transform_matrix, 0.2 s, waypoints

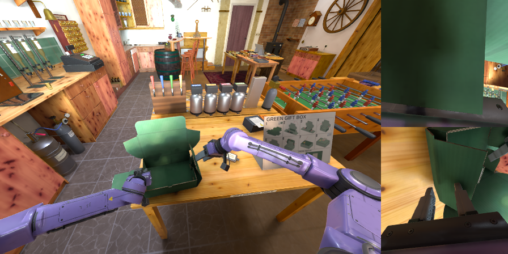R 509 -145 130, 29 54 -79, -19 84 51, 39. L 536 144 54, 78 1 -62, -3 100 -2, 6. Base. Camera 134 -17 639, 77 -15 -63, -19 -98 0
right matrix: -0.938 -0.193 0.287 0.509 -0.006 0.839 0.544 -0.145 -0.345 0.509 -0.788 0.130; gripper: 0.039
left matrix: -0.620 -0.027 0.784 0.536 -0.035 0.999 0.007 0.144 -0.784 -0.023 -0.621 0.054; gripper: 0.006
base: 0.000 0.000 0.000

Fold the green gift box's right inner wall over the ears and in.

right matrix: -0.933 -0.185 0.308 0.513 -0.010 0.869 0.494 -0.101 -0.359 0.458 -0.813 0.107; gripper: 0.059
left matrix: -0.614 -0.023 0.789 0.533 -0.027 1.000 0.008 0.144 -0.789 -0.017 -0.614 0.048; gripper: 0.000
base: 0.000 0.000 -0.001
